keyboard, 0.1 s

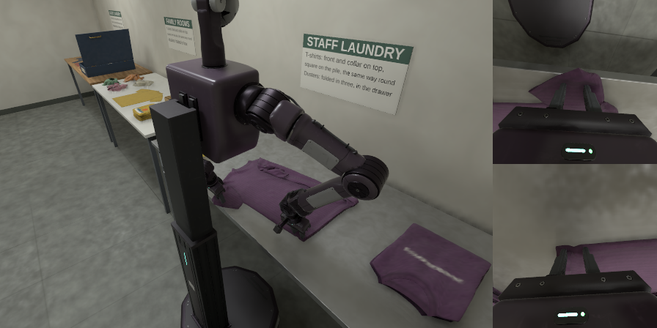R 185 876 828, 23 95 21, -70 1 72, 30. L -158 871 1062, 24 95 19, -63 0 78, 33. Base. Camera 1693, -2 54 84, 100 4 0

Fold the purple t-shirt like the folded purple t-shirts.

R> r1 x3 L> x3
